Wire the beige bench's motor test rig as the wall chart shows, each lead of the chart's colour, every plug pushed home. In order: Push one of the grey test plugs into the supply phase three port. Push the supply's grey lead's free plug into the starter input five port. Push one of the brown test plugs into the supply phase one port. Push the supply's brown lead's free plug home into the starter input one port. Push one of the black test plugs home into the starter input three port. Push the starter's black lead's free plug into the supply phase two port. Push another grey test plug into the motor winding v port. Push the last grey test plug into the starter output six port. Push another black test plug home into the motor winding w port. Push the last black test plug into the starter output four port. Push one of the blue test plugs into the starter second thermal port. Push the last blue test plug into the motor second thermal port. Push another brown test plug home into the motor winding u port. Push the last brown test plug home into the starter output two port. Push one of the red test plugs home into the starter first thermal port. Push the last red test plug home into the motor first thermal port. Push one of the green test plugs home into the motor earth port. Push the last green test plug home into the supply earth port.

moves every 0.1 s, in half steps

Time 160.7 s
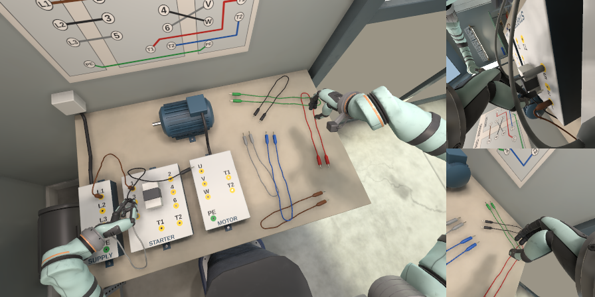C570 R576640329500600500473500596019t513524604i518555605m503555605e642592261 L440669265499548587400500499002t512471604i513451606m506462552e439685172

hold
L501500497501500497500
L504504498503500492500
L506506498504500490500
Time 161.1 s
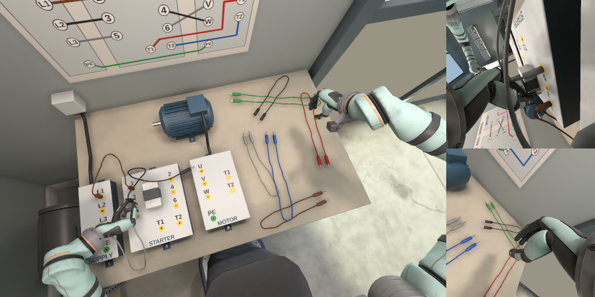C570 R576639329500600500473500596019t513524604i518555605m503555605e642592261 L440670265501547588400504499002t512471604i513451606m506462552e440686172

L503506497505500491500
L499506498
L495504498
L492502497
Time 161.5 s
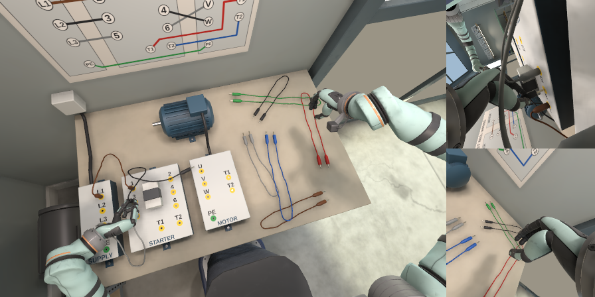C570 R576639329500600500473500596019t513524604i518555605m503555605e642592261 L440672265502546589400507499002t512471604i513451606m506462552e442687172

L492502497e505504507
L497504499e507504506
L502504499e505504502
L502502499
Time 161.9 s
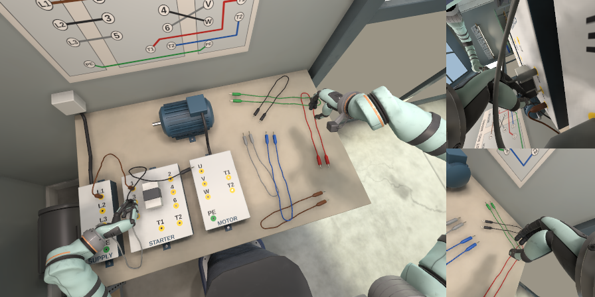C570 R576640329500600500473500596019t513524604i518555605m503555605e642592261 L439673264502546589400507499002t512471604i513451606m506462552e443688172

L502502499
Lt502483494i503516493
L499500498t503481493i504519492
Lt503478491i504522490
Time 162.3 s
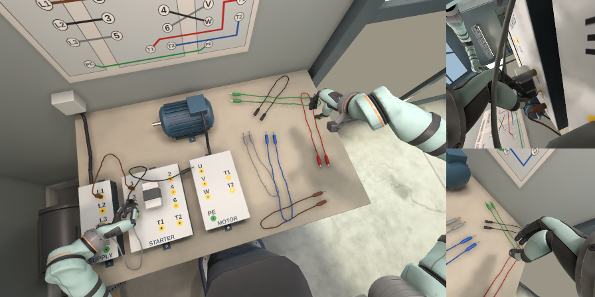C570 R576639329500600500473500596019t513524604i518555605m503555605e642592261 L439673264502546589400507499001t512471604i513451605m506462552e444688172

Lt504475489i505524488
Lt504473487i506526486
Lt504471486i506528485
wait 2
L499506498
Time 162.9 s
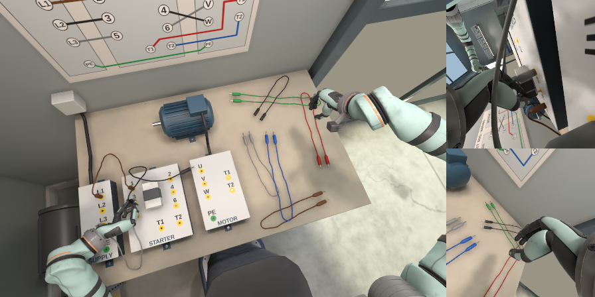C570 R576640329500600500473500596019t513524604i518555605m503555605e642592262 L439673264502546589400507499001t512470604i513451605m506462552e444688172

L499510498
L499508498t504480491i504521490m500501502
Lt502495498i501505497m500503505
Lt502507500i500494500m500501506
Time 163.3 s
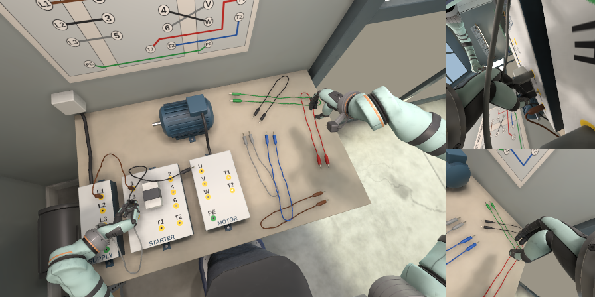C570 R576640329500600500473500596019t513524604i518555605m503555605e642592262 L439675264502546589400507499001t511470604i513450605m506464555e444689172

Lt501508500i499492500m499500508
Lt501509500i499492500
Lt500505500i499495500
Lt500502500i500499500
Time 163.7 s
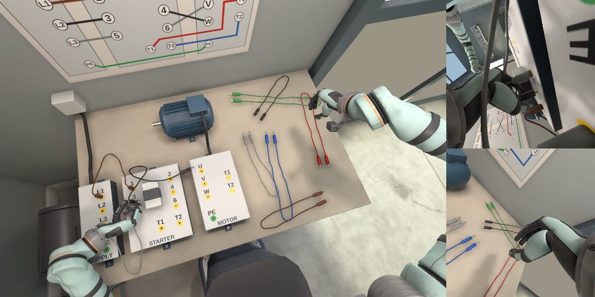C570 R576639329500600500473500596019t513524604i518555605m503555605e642592261 L439675264502546589400507499013t512479604i513443605m505463562e444689172

hold
Lt500499500
L501496497
L501490487499500498500
L498482475496500500500
L498476475481500501500
